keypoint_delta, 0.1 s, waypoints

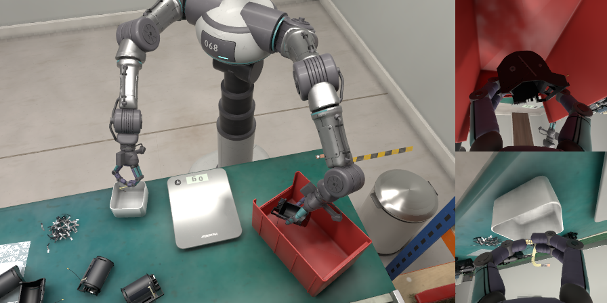R -260 784 504, -9 82 -57, 95 -11 -30, 6, tips 0 -10 84, 8 5 83, -8 9 86. L 162 756 406, -44 90 4, -58 -25 -77, 51, tips 0 32 96, 8 -31 97, -8 -30 97. Camera 1613, 0 79 62, 100 0 0

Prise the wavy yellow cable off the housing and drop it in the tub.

R501500500505499498493500502t500503499i500500500m500496498 L500546501509504510491497487t500476495i500523496m500522496
